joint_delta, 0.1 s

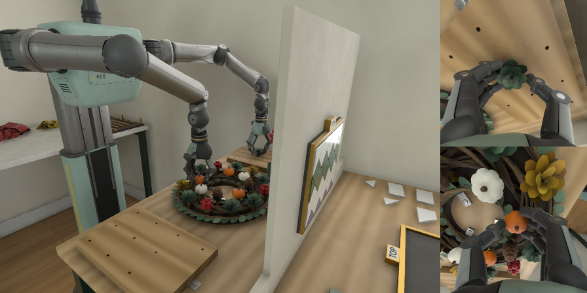R joints 90 -7 -116 85 -64 2 -8, 443 92 38, 0 0 -100, -98 -18 0, 36, tips 0 -22 143, 23 19 145, 0 32 147, -23 19 145. L joints 93 61 -123 81 -60 6 -23, 514 491 33, 0 -1 -100, 70 72 0, 48, tips 0 30 144, 23 -27 146, 0 -36 147, -23 -27 146. Torso joints 815. Base. Camera 946 -581 470, -49 80 -34, 85 52 0

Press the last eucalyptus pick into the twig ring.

R502501502504499498503485t500526489i500490497m500477494r500489496 L500501500502501499501485t500472490i500514497m500525494r500515496 B500500500
